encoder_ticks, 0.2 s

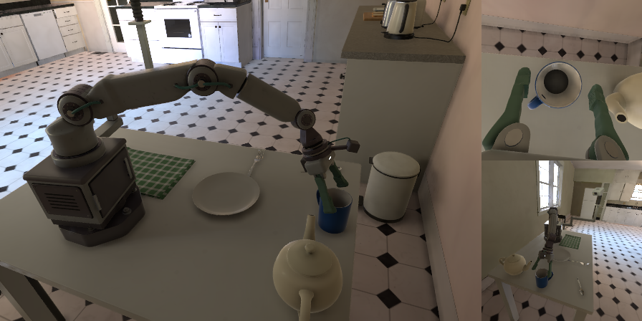R joints -9 75 47 -24 35 -134, 652 48 105, 44 -17 -88, -35 -94 0, 100. Camera 540 -561 601, -17 82 -55, 98 18 -5
1950,2900,2588,1779,2448,520,100

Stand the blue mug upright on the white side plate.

1953,2975,2495,1790,2461,505,100
